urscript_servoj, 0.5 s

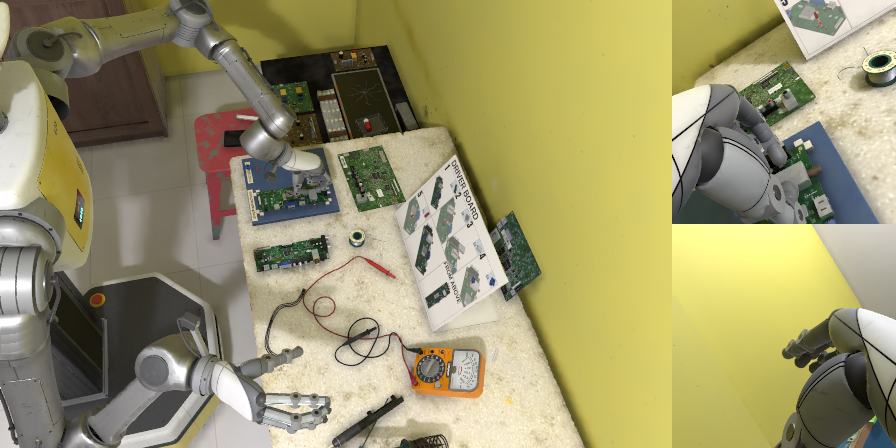R joints -14 27 3 142 -34 -54 117, 482 -442 393, 98 9 -18, 15 -92 36, 104, tips 9 -10 133, 25 112 135, 7 113 135, -11 113 131. L joints 56 51 -78 100 -152 55 -95, 609 161 40, 5 -11 -99, -100 -2 -4, 7, tips 17 -35 122, 19 -69 123, 7 -48 71, -11 -45 64. Torso joints 662. Base. Camera 437 -728 1279, 14 53 -84, 97 -22 3
servoj([-0.2357, 0.4709, 0.0518, 2.4818, -0.5914, -0.9443, 2.0333]) # right
rq_move(0) # right
set_thumb([0.009, -0.010, 0.133]) # right
set_index([0.025, 0.112, 0.135]) # right
set_middle([0.007, 0.113, 0.135]) # right
set_ring([-0.011, 0.113, 0.131]) # right
servoj([0.9806, 0.8920, -1.3650, 1.7515, -2.6517, 0.9522, -1.6540]) # left
rq_move(238) # left
set_thumb([0.017, -0.035, 0.122]) # left
set_index([0.019, -0.069, 0.123]) # left
set_middle([0.007, -0.048, 0.071]) # left
set_ring([-0.011, -0.045, 0.064]) # left
set_torso([0.662])
set_base([0.000, 0.000, 0.0000])

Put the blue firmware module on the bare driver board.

servoj([-0.2360, 0.4704, 0.0517, 2.4815, -0.5919, -0.9435, 2.0336]) # right
servoj([1.0002, 0.9371, -1.3576, 1.8048, -2.6190, 0.9696, -1.6612]) # left
rq_move(215) # left
set_thumb([0.016, -0.028, 0.122]) # left
set_index([0.018, -0.073, 0.123]) # left
set_middle([0.007, -0.047, 0.079]) # left
set_ring([-0.011, -0.044, 0.071]) # left
set_base([0.000, 0.000, -0.0002])
